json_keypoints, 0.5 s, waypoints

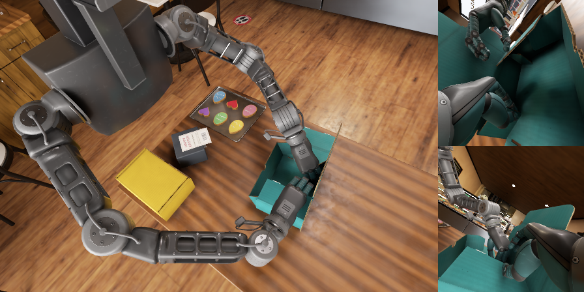R 597 81 116, -5 67 -74, 4 74 67, 37, tips 18 27 122, 21 79 125, 4 79 125, -12 79 122. L 595 202 29, 33 18 -92, -74 66 -14, 0, tips 16 -38 123, 21 -50 126, 7 -49 125, -11 -47 120. Base. Camera 698 -239 839, -45 36 -82, 77 63 -14
{"right": {"points": [602.9, 1.0, 204.7, 595.4, 60.2, 96.7, 597.9, 102.5, 134.8], "thumb": [17.6, 27.3, 122.3], "index": [20.9, 79.3, 125.1], "middle": [4.2, 79.4, 125.2], "ring": [-12.5, 79.2, 122.0]}, "left": {"points": [555.0, 180.4, 140.2, 587.6, 208.9, 27.8, 602.5, 195.8, 30.6], "thumb": [16.4, -38.3, 123.3], "index": [21.1, -50.5, 125.6], "middle": [6.7, -48.7, 124.8], "ring": [-11.4, -46.9, 120.1]}, "base": [0.0, 0.0, 0.000]}

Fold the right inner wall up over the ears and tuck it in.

{"right": {"points": [594.9, -97.7, 233.8, 594.0, -39.8, 121.9, 591.5, 14.4, 176.4], "thumb": [14.3, 8.6, 124.7], "index": [20.9, 79.5, 125.1], "middle": [4.2, 78.9, 125.1], "ring": [-12.5, 78.9, 122.0]}, "left": {"points": [551.8, 179.7, 134.8, 583.0, 207.9, 21.9, 597.9, 194.8, 24.5], "thumb": [20.3, -70.6, 107.2], "index": [18.0, -23.7, 110.7], "middle": [5.0, -37.8, 118.0], "ring": [-11.2, -44.3, 118.7]}, "base": [-0.1, 0.2, 0.000]}
